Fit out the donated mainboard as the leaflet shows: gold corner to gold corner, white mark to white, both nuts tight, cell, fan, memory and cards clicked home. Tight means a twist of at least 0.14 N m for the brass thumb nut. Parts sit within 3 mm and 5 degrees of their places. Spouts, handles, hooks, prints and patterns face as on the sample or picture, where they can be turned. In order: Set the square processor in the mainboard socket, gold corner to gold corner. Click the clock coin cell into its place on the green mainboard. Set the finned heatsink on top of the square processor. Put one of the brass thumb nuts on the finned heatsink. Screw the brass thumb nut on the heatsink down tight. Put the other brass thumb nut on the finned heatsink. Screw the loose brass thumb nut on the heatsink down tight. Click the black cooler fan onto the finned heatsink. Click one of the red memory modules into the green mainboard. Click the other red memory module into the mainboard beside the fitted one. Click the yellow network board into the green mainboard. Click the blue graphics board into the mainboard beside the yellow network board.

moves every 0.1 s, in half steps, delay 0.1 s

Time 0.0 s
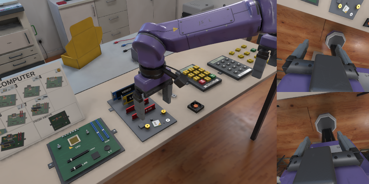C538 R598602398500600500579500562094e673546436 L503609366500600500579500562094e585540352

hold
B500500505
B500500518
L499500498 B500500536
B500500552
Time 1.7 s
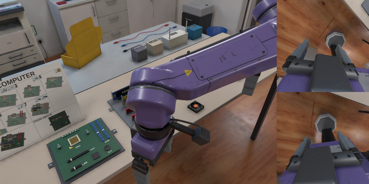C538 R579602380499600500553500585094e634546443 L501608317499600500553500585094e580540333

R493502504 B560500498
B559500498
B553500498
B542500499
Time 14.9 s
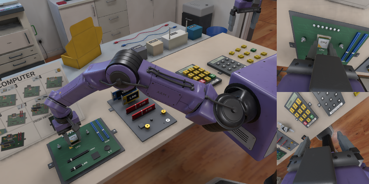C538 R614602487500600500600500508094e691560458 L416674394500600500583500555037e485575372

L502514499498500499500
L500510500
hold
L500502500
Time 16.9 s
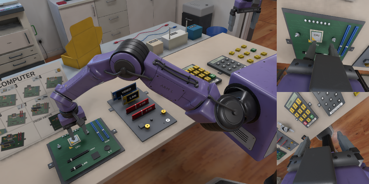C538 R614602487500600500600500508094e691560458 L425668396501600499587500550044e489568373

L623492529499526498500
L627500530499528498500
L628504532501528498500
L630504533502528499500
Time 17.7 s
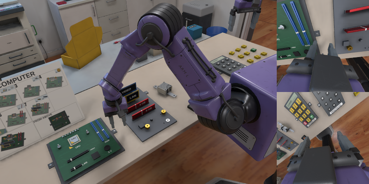C538 R614602487500600500600500508094e691560458 L468667407500600499598500520040e509548376

L628504532502528499500
L628506532502528499500
L628510532502528499500
L626514532501528498500
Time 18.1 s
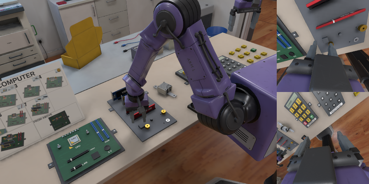C538 R614602487500600500600500508094e691560458 L490668412499600500600501503040e520543378

L624518533501526498500
L620520532501526498500
L606518528499522498500
L586516523499518498500
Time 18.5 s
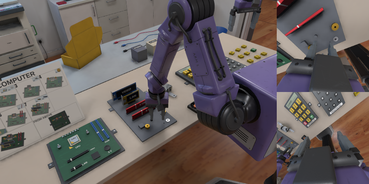C538 R614602487500600500600500508094e691560458 L511671417500600500599500487040e528541383

L556510515502512499500
L532506509502508499500
L514502504
hold
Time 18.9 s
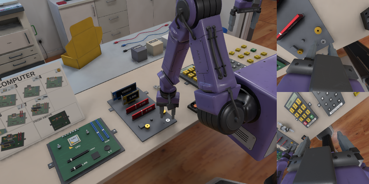C538 R614602487500600500600500508094e691560458 L520672420499600500598501480040e534542386

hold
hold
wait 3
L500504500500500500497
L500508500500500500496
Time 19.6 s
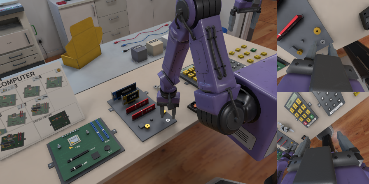C538 R614602487500600500600500508094e691560458 L520672420500600500598500480040e534542386

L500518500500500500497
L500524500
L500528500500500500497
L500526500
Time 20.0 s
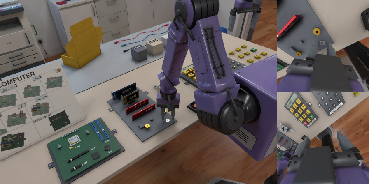C538 R614602487500600500600500508094e691560458 L521674420500600500598500480034e533543389

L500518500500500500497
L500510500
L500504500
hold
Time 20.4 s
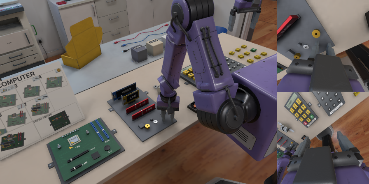C538 R614602487500600500600500508094e691560458 L520679420500600500598500480028e532545392

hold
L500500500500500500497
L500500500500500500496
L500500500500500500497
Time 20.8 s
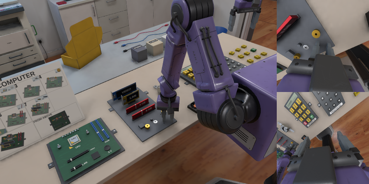C538 R614602487500600500600500508094e691560458 L520679420500600500598500480025e532545392

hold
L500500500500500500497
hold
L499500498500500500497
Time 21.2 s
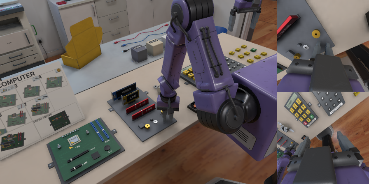C538 R614602487500600500600500508094e691560458 L520679420500600500598500480019e532545392

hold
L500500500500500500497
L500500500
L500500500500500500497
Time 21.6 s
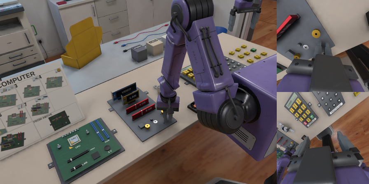C538 R614602487500600500600500508094e691560458 L520679420500600500598500480013e532545392

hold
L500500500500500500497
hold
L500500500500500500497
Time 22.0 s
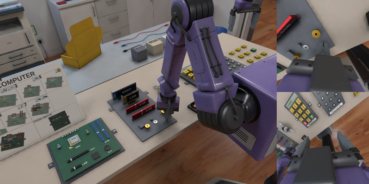C538 R614602487500600500600500508094e691560458 L520679420500600500598500479003e532545392

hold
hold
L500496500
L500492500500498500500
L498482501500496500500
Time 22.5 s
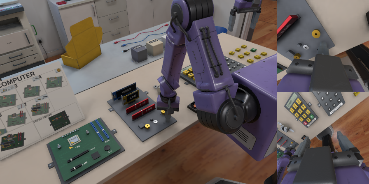C538 R614602487500600500600500508094e691560458 L520679420500600500598500479000e532545392

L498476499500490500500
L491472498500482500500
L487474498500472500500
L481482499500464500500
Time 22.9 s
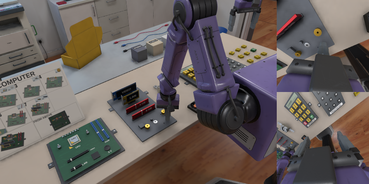C538 R614602487500600500600500508094e691560458 L520676420500600500599500483000e533543389

L479488498500458500540
L477494498500456500500
L477496498500456500500
L479498498500456500500
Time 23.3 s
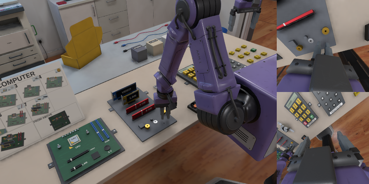C538 R614602487500600500600500508094e691560458 L516673420500600500600500508031e534542387

L478498496500454500500
L478498496500454500500
L477498498500454500500
L477498498500456500500
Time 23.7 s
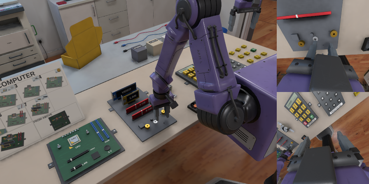C538 R614602487500600500600500508094e691560458 L513672419500600500594500534040e534542388

L477498498500456500500
L479500498500456500500
L480502497500458500500
L482502497500464500500
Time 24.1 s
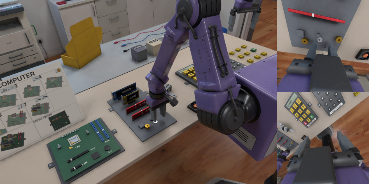C538 R614602487500600500600500508094e691560458 L509672419500600500582500558040e535543389

L485502498500470500500
L489502499500480500500
hold
hold
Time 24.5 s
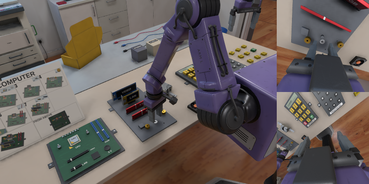C538 R614602487500600500600500508094e691560458 L506672419500600500569500573040e535544391

hold
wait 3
L500502500500500500497
L500508500500500500496
L500518500500500500497
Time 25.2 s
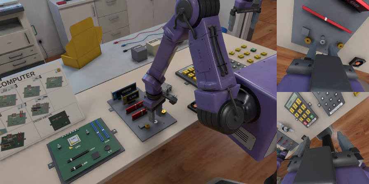C538 R614602487500600500600500508094e691560458 L506673419500600500568500573037e534544391

L500526500
L500528500501500502497
L500526500
L500518500500500500497
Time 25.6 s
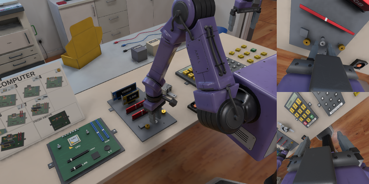C538 R614602487500600500600500508094e691560458 L506676419500600500568500573031e532546393

L500510500
hold
hold
L500500500502500499497
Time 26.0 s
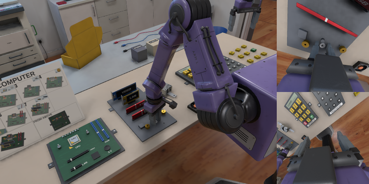C538 R614602487500600500600500508094e691560458 L506679419500600500568500573028e531547395

L500500500502500499496
L499500498500500500497
hold
L500500500501500502497
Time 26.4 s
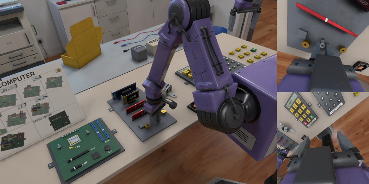C538 R614602487500600500600500508094e691560458 L506679419500600501568499573022e530547394

hold
L500500500500500500497
hold
hold
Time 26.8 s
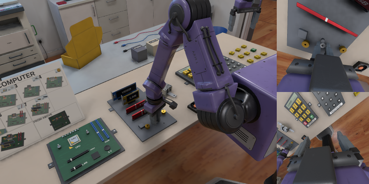C538 R614602487500600500600500508094e691560458 L506679418500600501568500573019e530547394

hold
L500498500
L500494500
L499480498
L495468497500504500500e522482483
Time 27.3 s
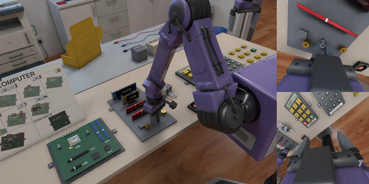C538 R614602487500600500600500508094e691560458 L506679418500600500568500573019e531547394

L486458489500512500500
L477458484500522500500
L464468475500534500500
L453480468500542500500
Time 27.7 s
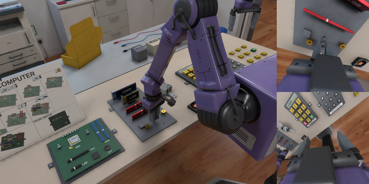C538 R614602487500600500600500508094e691560458 L504673418500600500571500571019e533544390

L448490465500546500500
L446496464500548500500
L446496464500548500500
L446496464500548500500
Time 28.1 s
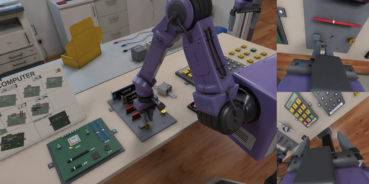C538 R614602487500600500600500508094e691560458 L495670412500600501588499548019e527542383

L445496462499548502500
L445498462499548502500
L445498462499550502500
L446496464500550500500
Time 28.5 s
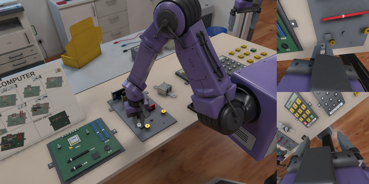C538 R614602487500600500600500508094e691560458 L487669406500600501597499525019e519543376

L446496464500550500500
L446498464500548500500
L446498464500548500500
L446498464498548501500
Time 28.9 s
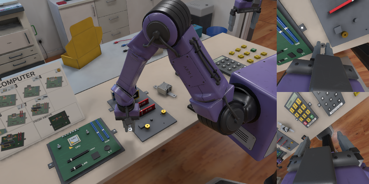C538 R614602487500600500600500508094e691560458 L477669399501600501600499491019e512544368

L446500464498548501500
L445502462501548502500
L445506462501548502500e469520459
L446510464500548500500e474520474
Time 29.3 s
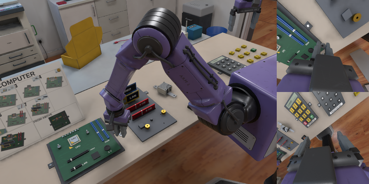C538 R614602487500600500600500508094e691560458 L467669393501600500593499463019e505547359

L446514464498548501500e475520486
L449516467500546500500e474522491
L456516471501538502500e478518496
L466518477501530502500e482516503
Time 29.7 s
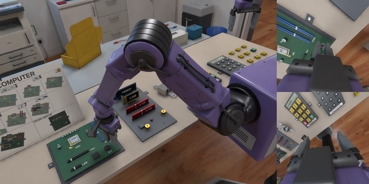C538 R614602487500600500600500508094e691561458 L458671387501600500579499438019e501551355

L479516485500518500500e487512506
L490510493500510500500e493508504
L496504499e496504501
hold
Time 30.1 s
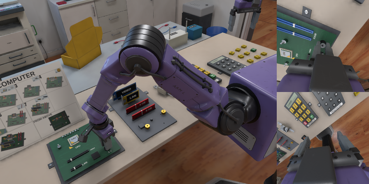C538 R614602487500600500600500508094e691561458 L453673383501600500569500428019e498553355

hold
hold
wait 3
L502502499499500502500
L500504500497500503500
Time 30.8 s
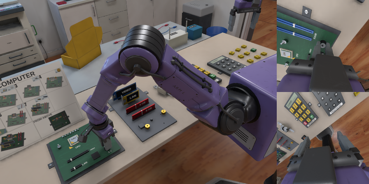C538 R614602487500600500600500508094e691560458 L453674384501600500569500428019e498553355

L500508500497502503500
L500512500497502503500
L500514500
hold
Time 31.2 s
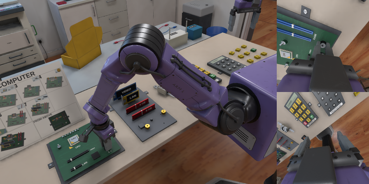C538 R614602487500600500600500508094e691560458 L453675384499600498568500427019e498554357

L500506500
hold
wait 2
L500502500500500500508
hold
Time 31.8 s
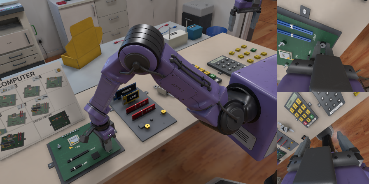C538 R614602487500600500600500508094e691560458 L453676383498600498568500427019e497554358

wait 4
L500498500
L499494498
L499490498
L499488498
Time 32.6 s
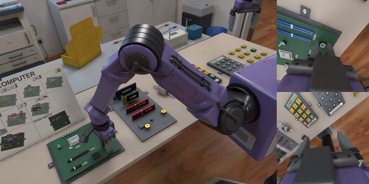C538 R614602487500600500600500508094e691560458 L453676383498600498568500427027e497554358

hold
hold
hold
L500500500500500500481
hold
